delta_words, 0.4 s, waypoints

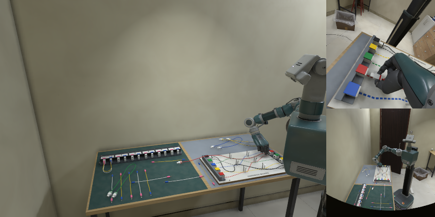R 674 707 1228, 24 97 3, 15 0 -99, 3, tips 14 32 123, 17 57 124, 6 45 62, -10 43 56, -22 42 51. Base. Camera 745, -1 29 96, 100 2 0

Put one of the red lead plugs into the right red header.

R right 4 down 1 tipaway 0 close 3t503515495i502485494m500500500r500500500l500500500 B500500500
